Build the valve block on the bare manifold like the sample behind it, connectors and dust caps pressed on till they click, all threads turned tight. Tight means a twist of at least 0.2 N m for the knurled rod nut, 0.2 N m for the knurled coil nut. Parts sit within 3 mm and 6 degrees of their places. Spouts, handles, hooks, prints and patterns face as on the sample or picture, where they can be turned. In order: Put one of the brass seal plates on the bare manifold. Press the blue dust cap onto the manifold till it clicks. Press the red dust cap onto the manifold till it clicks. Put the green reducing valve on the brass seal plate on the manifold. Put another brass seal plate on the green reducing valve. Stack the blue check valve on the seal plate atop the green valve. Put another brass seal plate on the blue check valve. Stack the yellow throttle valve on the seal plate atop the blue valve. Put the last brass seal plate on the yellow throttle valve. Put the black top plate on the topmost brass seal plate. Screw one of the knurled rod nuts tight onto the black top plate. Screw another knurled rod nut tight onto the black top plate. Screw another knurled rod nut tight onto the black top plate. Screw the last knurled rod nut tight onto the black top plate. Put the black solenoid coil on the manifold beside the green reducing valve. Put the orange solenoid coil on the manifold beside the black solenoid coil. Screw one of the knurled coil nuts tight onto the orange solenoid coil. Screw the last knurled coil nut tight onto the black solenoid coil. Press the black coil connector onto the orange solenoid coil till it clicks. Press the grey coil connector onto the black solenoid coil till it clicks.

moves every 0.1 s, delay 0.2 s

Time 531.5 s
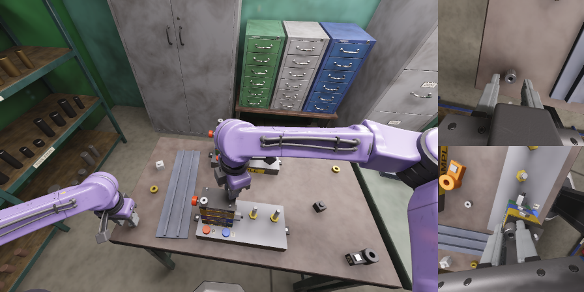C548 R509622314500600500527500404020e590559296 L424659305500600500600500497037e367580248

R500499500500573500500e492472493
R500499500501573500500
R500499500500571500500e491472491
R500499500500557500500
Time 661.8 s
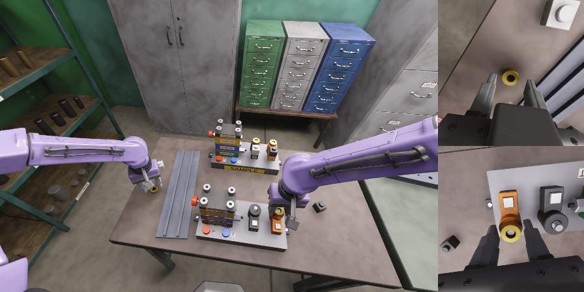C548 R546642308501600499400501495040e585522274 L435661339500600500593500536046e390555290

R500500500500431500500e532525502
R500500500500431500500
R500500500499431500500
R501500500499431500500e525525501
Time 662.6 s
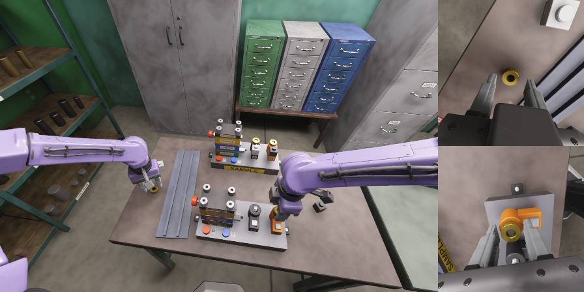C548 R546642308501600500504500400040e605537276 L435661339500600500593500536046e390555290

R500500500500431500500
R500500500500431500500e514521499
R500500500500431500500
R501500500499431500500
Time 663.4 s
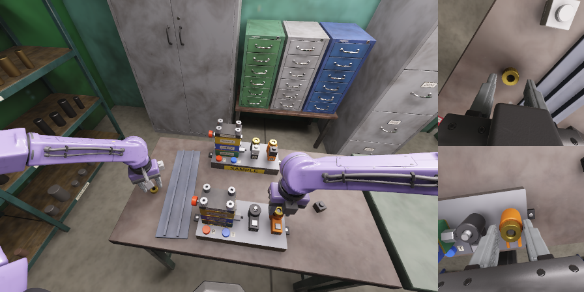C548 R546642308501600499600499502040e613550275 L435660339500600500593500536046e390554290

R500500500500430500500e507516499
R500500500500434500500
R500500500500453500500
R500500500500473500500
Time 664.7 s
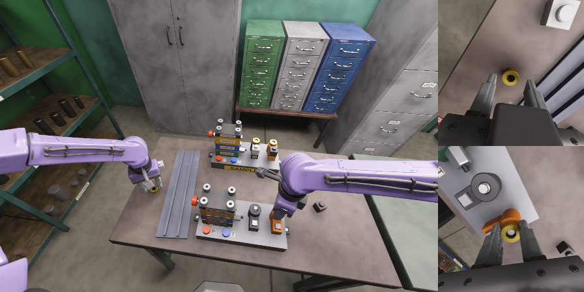C548 R546642308500600500544500590029e617558275 L435660339500600500593500536046e390554290

R500500500500570500500
R500500500500573500500e493484501
R500500500500574500500
R500500500500574500500e491484501
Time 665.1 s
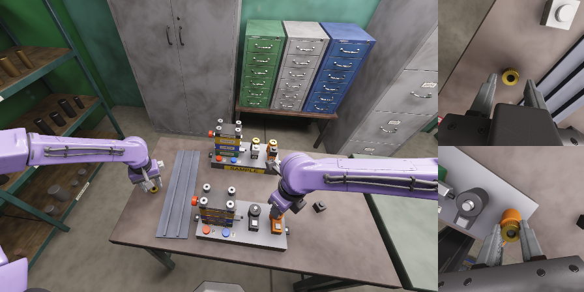C548 R546642308500600500586500551029e616554275 L435661339500600500593500536046e390554290

R500500500500574500500
R500500500500574499500e489482501
R500500500500574499500
R500500500500574499500e486480501
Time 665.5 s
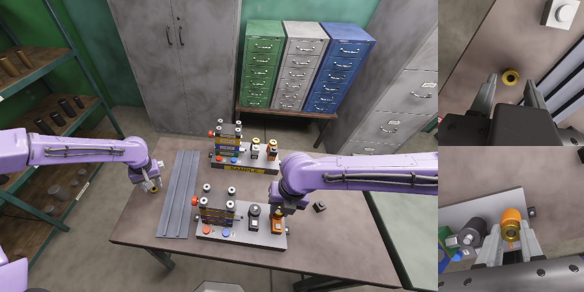C548 R546642308500600500596500471029e613549275 L435661339500600500593500536046e390554290

R500500500500574499500
R500500500500574499500e483477501
R500500500500574499500
R500500500500574499500e479476501
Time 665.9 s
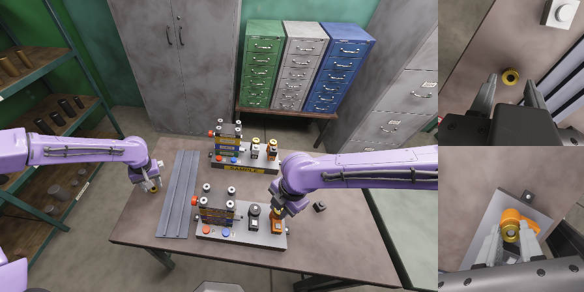C548 R546642308500600500543500410029e609542275 L435660339500600500593500536046e390554290

R500500500500574499500
R500500500500574499500e474475499
R500500500500574499500
R500500500500574499500e468475498
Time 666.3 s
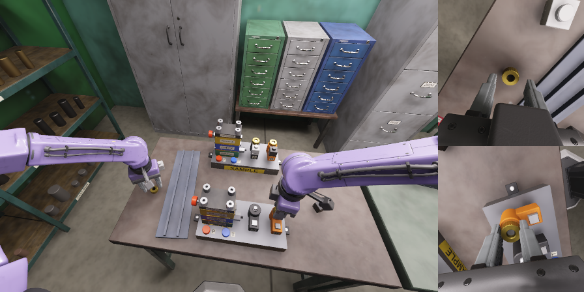C548 R546643308500600500463500407029e602534276 L435660339500600500593500536046e390555290

R500500500501575499500
R500500500501575500500e465476497
R500500500501575500500
R500499500501575499500
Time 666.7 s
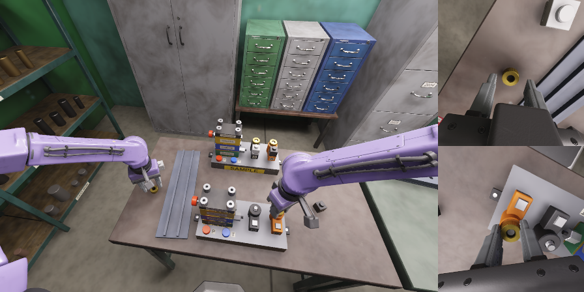C548 R546642308501600499407500464030e592526275 L435660339500600499593500536046e390554289

R500499500500575499500e459481495
R500499501500575499500
R500499501501572499500
R500500501501558499500
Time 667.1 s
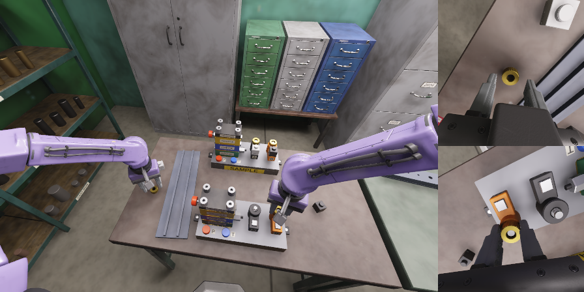C548 R546643308500600499410500544030e580519274 L435661339500600500593500536046e390554290

R500500500501542499500
R500500500500524500500
hold
hold
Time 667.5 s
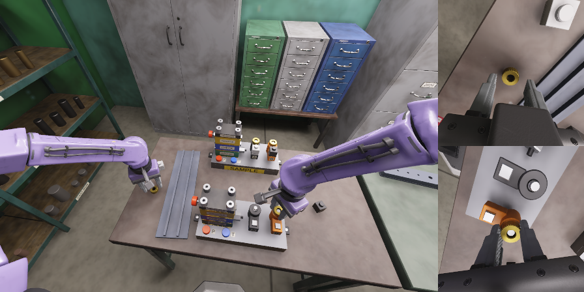C548 R546643308500600500459500591029e568515272 L435661339500600500593500536046e390555290

hold
hold
R501500500500523500500e492499498
R501500500500546500500
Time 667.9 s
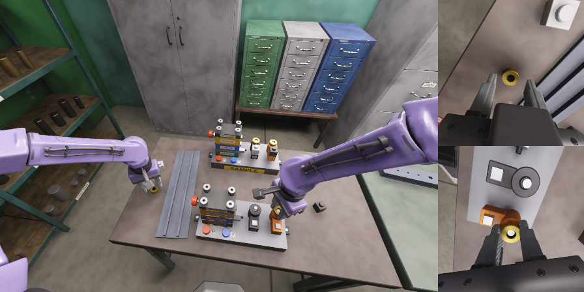C548 R546643308500600500468500595029e567515272 L435661339500600500593500536046e390554290

R500500500500564499500
R499500500500568499500e470497495
R499499500500557499500
R500499500500541500500
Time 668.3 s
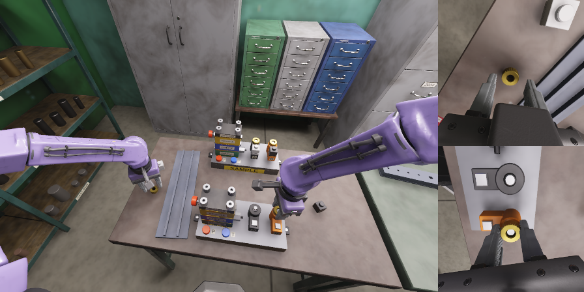C548 R546643308500600500505500600029e562514271 L435660339500600499593500536046e390554289

R501500500500523500500
hold
hold
R500500500500502500500
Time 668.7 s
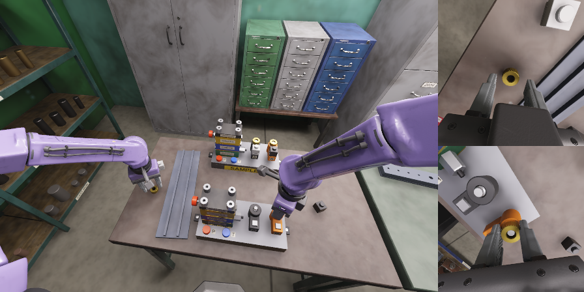C548 R546642308501600499554500584029e556514269 L435660339500600499593500536046e391554289

hold
hold
L500507500
L499513501
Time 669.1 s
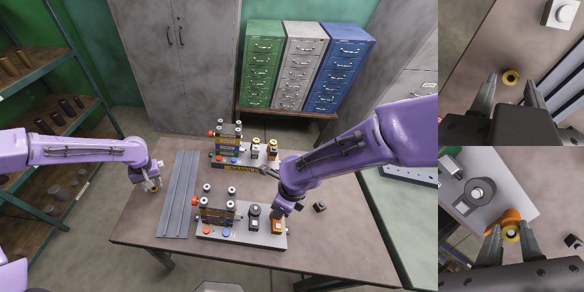C548 R546642308501600499557500582029e556514269 L435660339500600500593500536046e390554290

L499518501
L499517500
L500512499
hold
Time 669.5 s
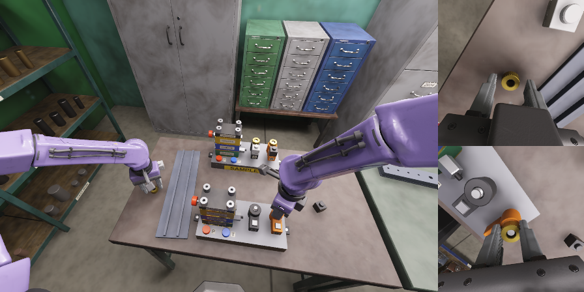C548 R546642308501600499557500582028e556514269 L434664340500600499593500536046e391556291

hold
R500500500500501500511 L500500500501500500460
L500500500501500500460
L500500500500500500471
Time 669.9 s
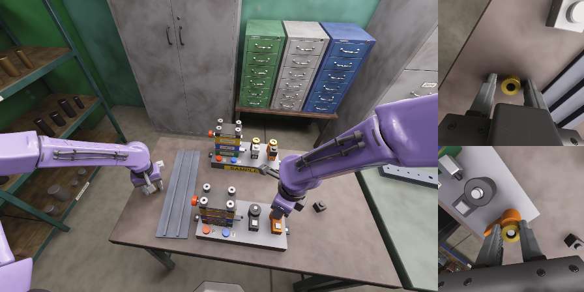C548 R546642308501600499557500582028e556514269 L434667339500600500593500536041e392557292

hold
R500498500 L500498500
R501490500500499500500 L500489500
R503481501500498500506 L502477500e493492491
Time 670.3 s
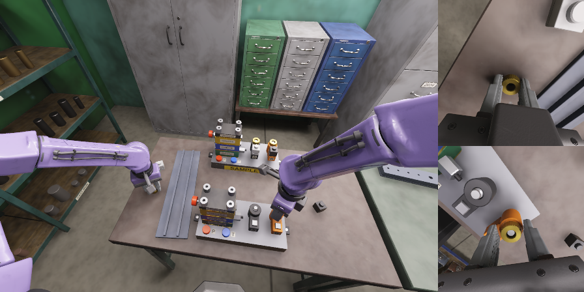C548 R546642308501600499558500581039e555514269 L434667339500600500593500536029e392557292

R514477503500492500500 L508459498500499500500
R526479506500485500500 L515445495500498500500
R536486510500479500500 L525437492500497500500e501469485
R542492512500477500500 L533436489500497500500e506468488
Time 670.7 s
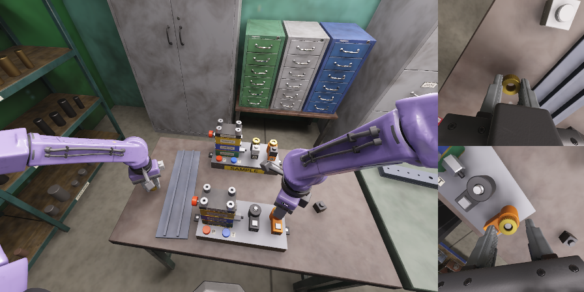C548 R549637309501600500554500584045e558512266 L436659339500600500593500537029e391555290

R543497512500476500500 L539439488500496500500e512468491
R543501512500476500500 L543442486499496500500e518467495
R542505512500475500500 L547445484499495500500e523467497
R542509512500476500500 L550447483499495500500e528467498
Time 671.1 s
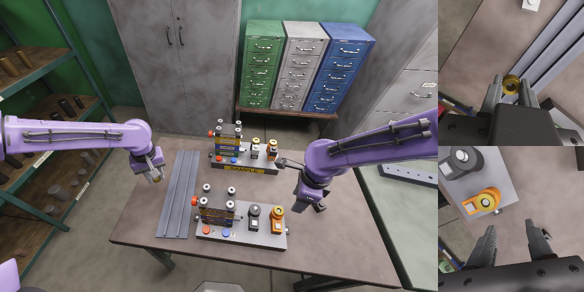C548 R561634313500600500531500595045e569511264 L446638336500600501592499540029e391544285

R543514512500476500500 L554451482500494500500e532468499
R543518512500476499500 L557454482500494500500e535469500
R542525511500476499500 L560458481500493500500e539471501
R541530511500476499500 L561462480499493500500e543473501
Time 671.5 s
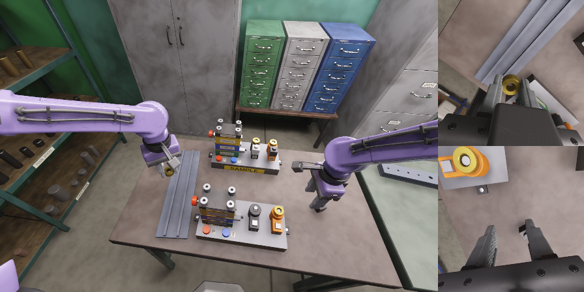C548 R575637317500600499504501600045e582515266 L462621331500600500589500546029e400533284

R537534510500479500500 L563467480499493500500e546476501
R531534509500482500500 L565472479500493500500e549479501
R523529506501487500500 L568479478500493499500e552483502
R516522504501491500500 L569487478500493499500e555487503
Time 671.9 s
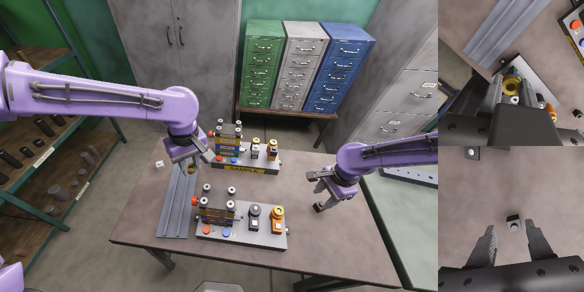C548 R588647321500600499478501598045e593523271 L482609325500600500585500553029e413524285

L569498477500493499500e558493504
R503506501 L568509478500493499500e560499505
L563525479500493499500e560506507
L557538482500493499500e558513509
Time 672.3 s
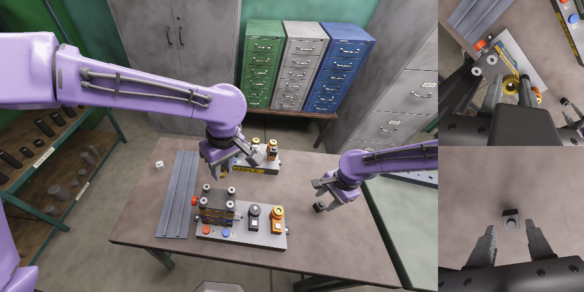C548 R593654322500600500468500595045e598530275 L504605318499600500581500559029e431519285

R500500500 L547551485500495499500e554519511
L538559489500496499500e548524513
L526559492e540525512
L518554495e532524511
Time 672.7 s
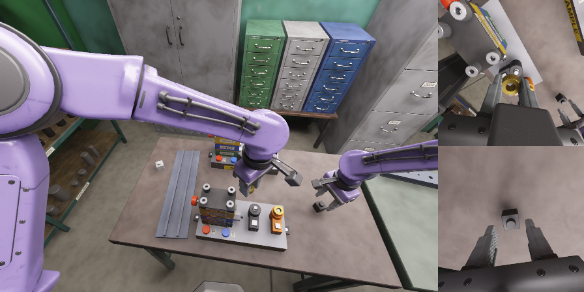C548 R593654322500600500468500595045e598530275 L522617313499600500576501565029e450522288

L510543497501499499500e522519508
L505531498
L502519499
hold
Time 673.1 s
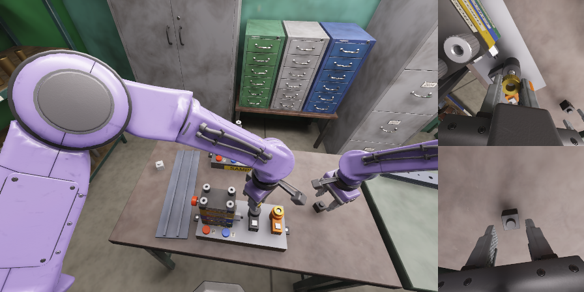C548 R593654322500600500468500595045e598530275 L528634311500600500575500566029e462530292

hold
hold
hold
L500500500500485500500
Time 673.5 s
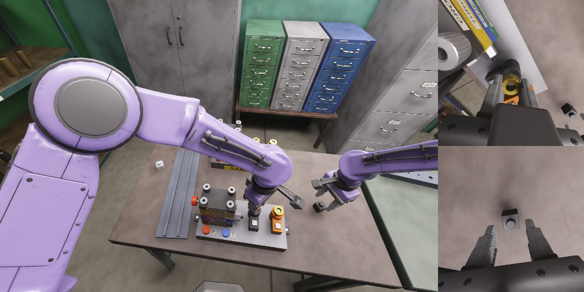C548 R593654322500600500468500595045e598530275 L529638310500600500575500566029e464532293

L500501500500470500500
L500502500500458500500e513493487
L500502500500457500500e508497493
L501503500500468500500
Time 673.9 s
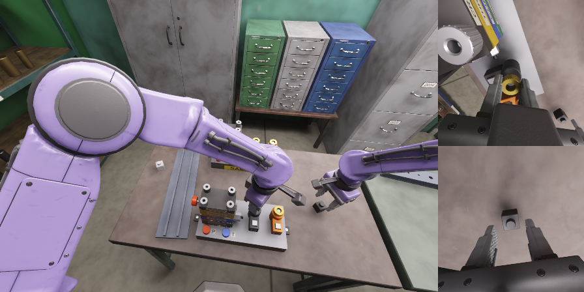C548 R593654322500600500468500595045e598530275 L529638310500600500561500579029e465531291

L500504501
L500506500
L500506500
L500506499
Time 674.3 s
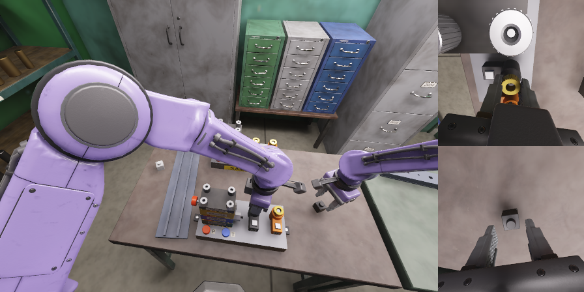C548 R593654322500600500468500595045e598530275 L529639311500600500531500595029e468530289

L500505500500504500500
L500503500500523500500e493508511
L500502500500545500500
L499502500500562500500e480518524
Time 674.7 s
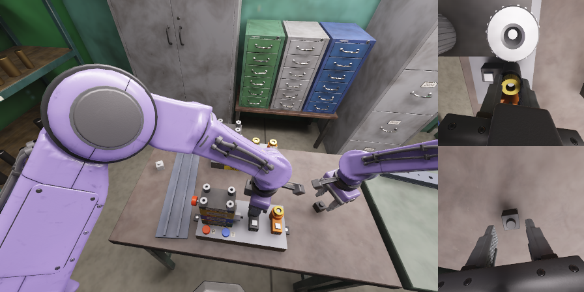C548 R593654322500600500468500595045e598530275 L529641311500600500533500594029e468531289

L499502500500570500500
L499502500500573500500e477524526
L499502500500574500500
L499502500499575500500
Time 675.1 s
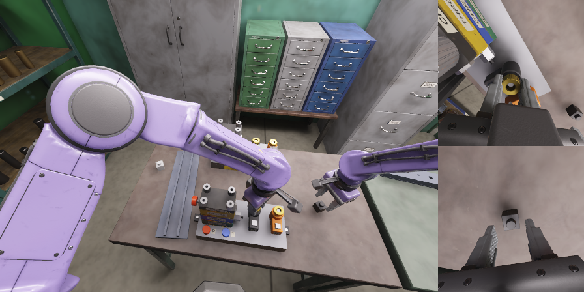C548 R593654322500600500468500595045e598530275 L529641310500600500584500555029e463535295

L499502500499575500500
L499502500500575500500
L500502500500574500500e484527516
L500502500500574500500
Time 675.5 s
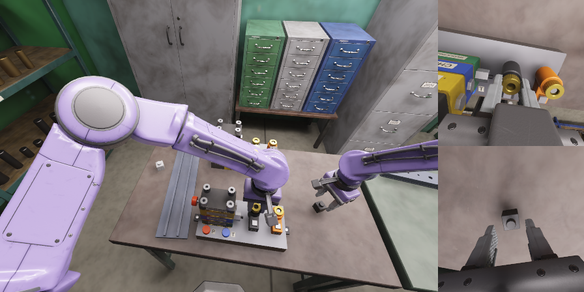C548 R593654322500600500468500595045e598530275 L529641310500600500597500476029e457543302

L500502500500574500500e485532515
L500502500500575500500
L500502500500575500500e487532512
L500502500500575500500
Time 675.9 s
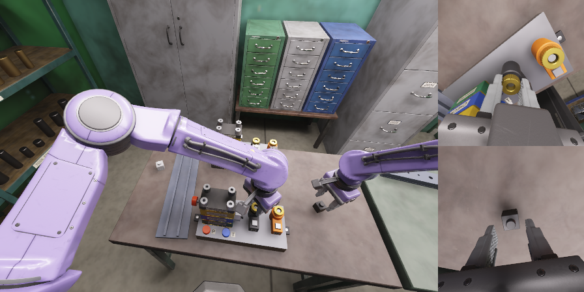C548 R593654322500600500468500595045e598530275 L529641310500600500549500413029e452551307

L500502500500575500500e490529508
L500502500500574500500e491530507
L500502500500574500500
L500502500500574500500e495528504
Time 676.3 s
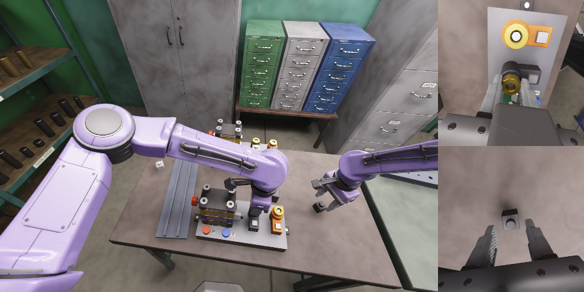C548 R593654322500600500468500595045e598530275 L528641311500600500468500405029e449560310

L500502500500575500500
L500501500500575500500e494530503
L500501500500575500500
L500501500500574500500e495527501
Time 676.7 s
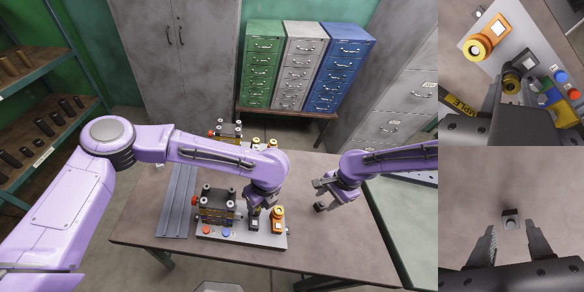C548 R593654322500600500468500595045e598530275 L528641311500600500409500459029e446568312

L500501500500574500500
L500501500500574500500e498528499
L500501500500575500500
L500501500500575500500e497526498
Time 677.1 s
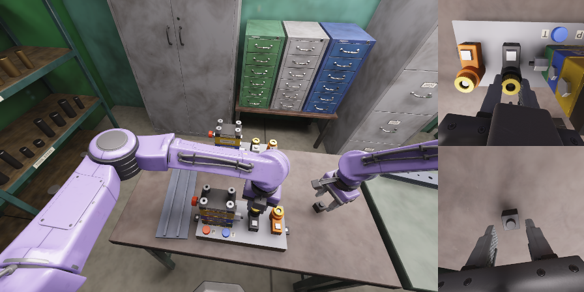C548 R593654322500600500468500595045e598530275 L529641311500600500408500539029e445577312

L500501499500574500500
L500501499500574500500e499526496
L500501499500574500500e500531494
L500501499500574500500
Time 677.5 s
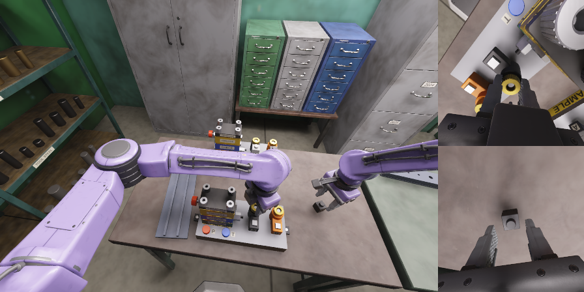C548 R593654322500600500468500595045e598530275 L529641311500600500466500594029e445584312

L500501500500571500500e501528493
L500501500500551500500
L500501500500529500500
hold
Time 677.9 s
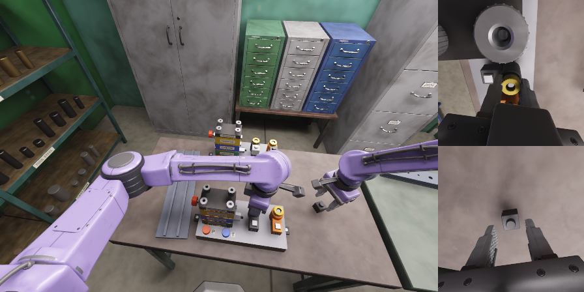C548 R593654322500600500468500595045e598530275 L529642310500600500544500590029e445593310

hold
hold
hold
L500501500500500500511
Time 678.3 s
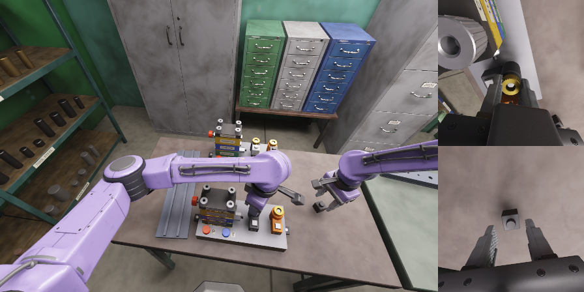C548 R593654322500600500468500595045e598530275 L529642311500600500559500581029e445596309

hold
hold
hold
L499500500500488500500
L499500500500466500500e498491503
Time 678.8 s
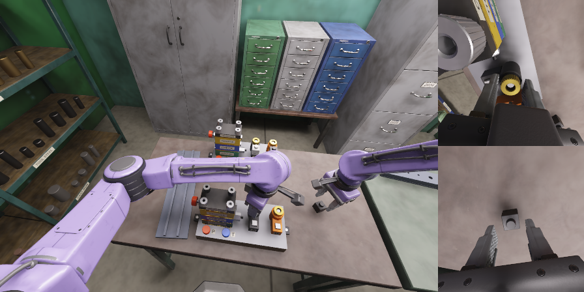C548 R593654322500600500468500595045e598530275 L529642310500600500559500581040e445596309

L500500500500445500500
L500500500500433500500e498481505
L500499500500428500500
L500499500500427500500e498479504
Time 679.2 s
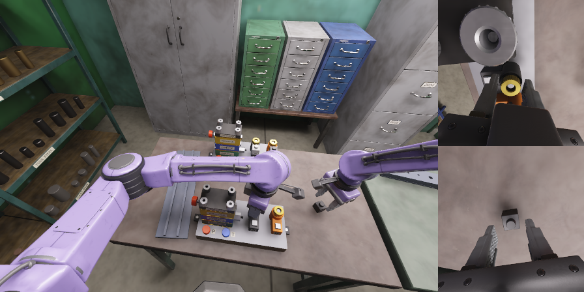C548 R593654322500600500468500595045e598530275 L529642310500600500533500594040e445593310

L500499500500426500500
L500500500500426500500e498479503
L500500500500426500500
L500500500500427500500e499478502
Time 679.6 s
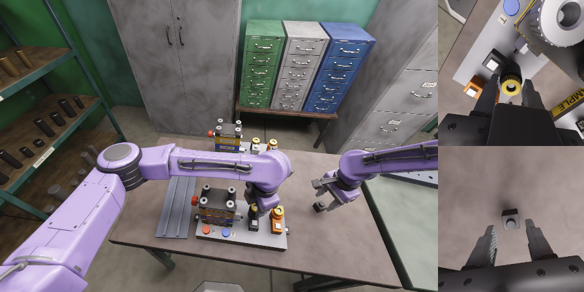C548 R593654322500600500468500595045e598530275 L529642310500600500455500589040e445586311

Re500499501 L500499500500427500500e501478501
L499499500500427500500
L500499500500426500500e501477500
Re500500501 L500500500500426500500
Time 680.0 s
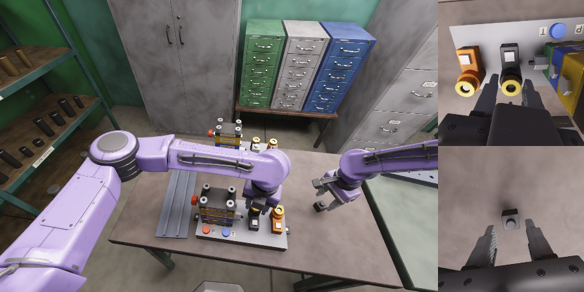C548 R593653322500600500468500595045e598529274 L529641310500600500404500527040e445577312

L500500500500426500500
L499500500500426500500
L500499500500427500500e505474497
L500499500500427500500
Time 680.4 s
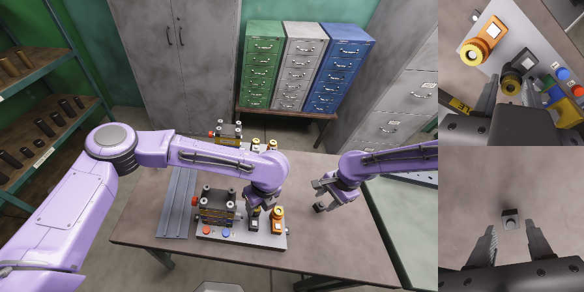C548 R593654322500600500468500595045e598530275 L529642310500600500415500448040e446571312

L500500500500427500500e507475495
L499500500500426500500
L499500500499426500500e509473492
L500499500499426500500e510474491
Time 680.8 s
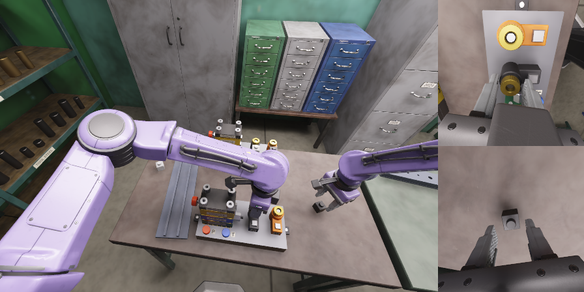C548 R593655322500600500468500595045e598530275 L529642311500600500480500402040e448562311

L500499500500426500500
L500500500500427500500e512474489
L500500500500427500500
L500500500500427500500e514475486
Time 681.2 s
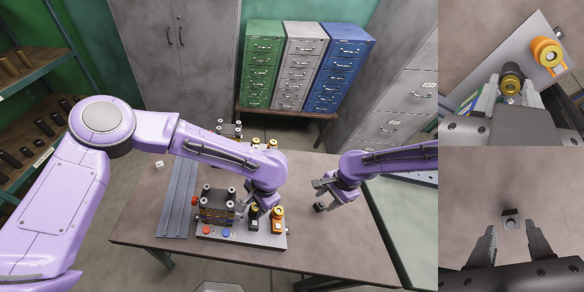C548 R593654322500600500468500595045e598530275 L529642310500600500559500419040e452553308

L500499501500426500500
L499500500500426500500e516476483
L499499500500426500500
L499500500500426500500e518476479
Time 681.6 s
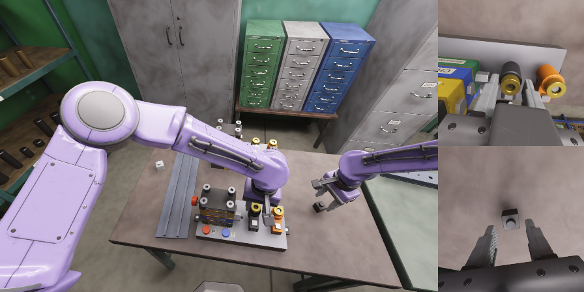C548 R593654322500600500468500595045e598530275 L529642310500600500599500488040e456544303

L500499500500427500500
L500500500500427500500e521480476
L500499501500439500500
L500500501500461500500
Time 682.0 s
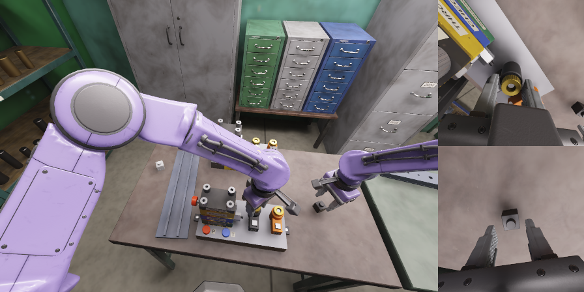C548 R593654322500600500468500595045e598530275 L528642310500600500576500566040e463536296

hold
hold
L500500500500498500460
hold
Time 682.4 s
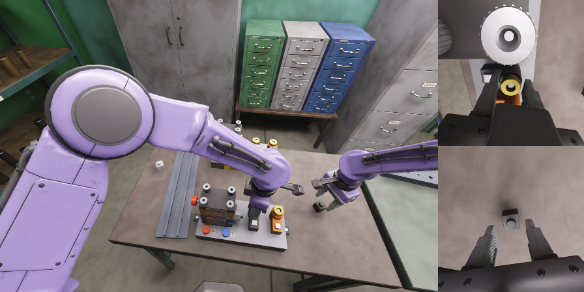C548 R593654322500600500468500595045e598530275 L529642311500600500532500595040e467532291

hold
L500499500
L500499500500513500500
L500499500500535500500e488508513
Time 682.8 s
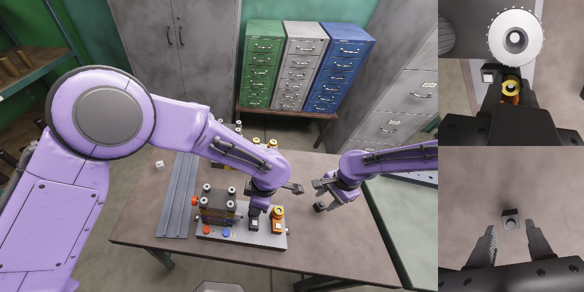C548 R593654322500600500468500595045e598530275 L529642311500600500530500595029e468532291

L500499500500555500500
L500499500500567499500e478520524
L500499500500571499500
L500499500500573499500e477525524
